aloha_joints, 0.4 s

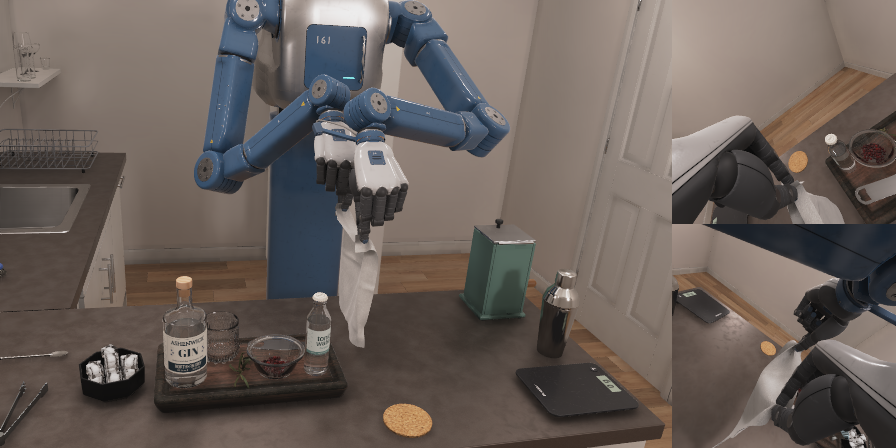R joints 17 13 -37 130 -2 -106 38, 579 -53 324, 0 0 -100, 100 1 0, 0, tips 22 58 175, 23 79 176, 9 64 89, -14 61 80, -31 59 72. L joints 56 16 -67 95 23 -88 65, 774 -53 321, 0 1 -100, -100 0 0, 0, tips 21 -54 177, 23 -74 179, 9 -64 89, -15 -61 80, -31 -59 72. Torso joints 746. Camera 1937 -421 797, -91 24 -35, 23 97 7
[0.980, 0.282, -1.174, 1.660, 0.408, -1.537, 1.132, 0.00, 0.021, -0.054, 0.177, 0.023, -0.074, 0.179, 0.009, -0.064, 0.089, -0.015, -0.061, 0.080, -0.031, -0.059, 0.072, 0.296, 0.222, -0.637, 2.263, -0.037, -1.843, 0.657, 0.00, 0.022, 0.058, 0.175, 0.023, 0.079, 0.176, 0.009, 0.064, 0.089, -0.014, 0.061, 0.080, -0.031, 0.059, 0.072, 0.746]

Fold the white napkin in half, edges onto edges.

[0.980, 0.281, -1.174, 1.660, 0.408, -1.537, 1.132, 0.00, 0.022, -0.064, 0.174, 0.025, -0.064, 0.175, 0.009, -0.063, 0.089, -0.015, -0.060, 0.080, -0.030, -0.059, 0.073, 0.296, 0.223, -0.638, 2.263, -0.037, -1.843, 0.657, 0.00, 0.022, 0.060, 0.174, 0.023, 0.078, 0.176, 0.010, 0.063, 0.089, -0.014, 0.062, 0.079, -0.030, 0.059, 0.073, 0.746]
